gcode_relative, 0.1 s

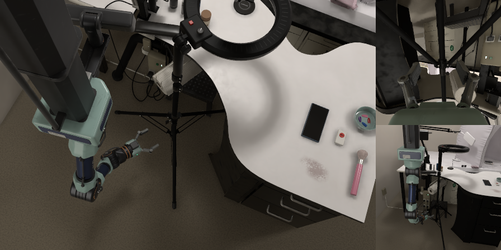R 196 -147 361, 74 -63 -24, 65 76 2, 80. Base. Camera -360 -362 2230, 34 3 -94, 25 -97 6

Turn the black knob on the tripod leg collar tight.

G91 G1 X-6.9 Y3.3 Z-5.6 A1.9 B1.2 C0.3 S80.3
